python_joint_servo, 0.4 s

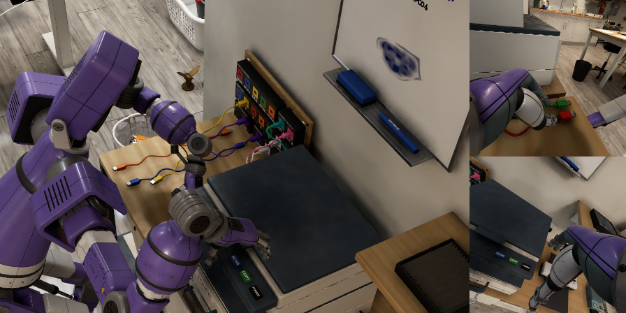R joints 63 87 30 99 -89 115 -172, 341 -482 459, 0 0 -100, 100 0 0, 96, tips 15 -12 123, 21 106 124, 4 106 125, -13 107 122. L joints 96 34 -92 91 124 -60 -32, 363 -5 45, -64 -7 -77, -11 99 0, 9, tips 15 -30 124, 15 -64 125, 7 -43 74, -10 -40 66. Torso joints 363. Base. Camera -61 -1308 1675, 30 64 -71, 92 -38 4
right.servo_j([1.098, 1.526, 0.520, 1.724, -1.549, 2.003, -2.998])
right.gripper.move(0.096)
right.move_thumb(0.015, -0.012, 0.123)
right.move_index(0.021, 0.106, 0.124)
right.move_middle(0.004, 0.106, 0.125)
right.move_ring(-0.013, 0.107, 0.122)
left.servo_j([1.681, 0.585, -1.605, 1.583, 2.157, -1.052, -0.562])
left.gripper.move(0.009)
left.move_thumb(0.015, -0.030, 0.124)
left.move_index(0.015, -0.064, 0.125)
left.move_middle(0.007, -0.043, 0.074)
left.move_ring(-0.010, -0.040, 0.066)
torso.move(0.363)
base.move(0.000, 0.000, 0.000)

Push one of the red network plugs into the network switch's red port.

right.servo_j([1.098, 1.525, 0.521, 1.723, -1.550, 2.003, -2.998])
left.servo_j([1.669, 0.577, -1.606, 1.572, 2.151, -1.054, -0.575])
